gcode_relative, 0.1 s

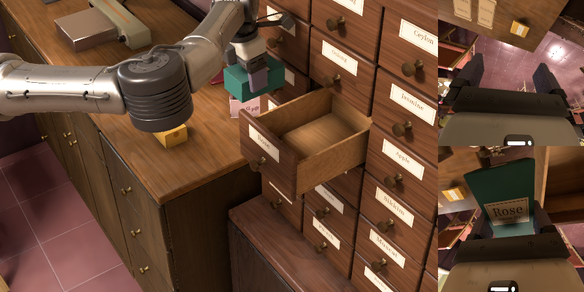R 531 -425 386, 10 -2 -99, -17 -99 0, 69. L 621 25 517, 0 0 -100, 0 -100 0, 94. Base. Camera -182 -1203 1079, 48 60 -64, 75 -66 -6

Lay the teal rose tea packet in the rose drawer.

T1 G91 G1 X-3.3 Y-20.4 Z-0.1 A0.0 B0.0 C0.0 S67.0
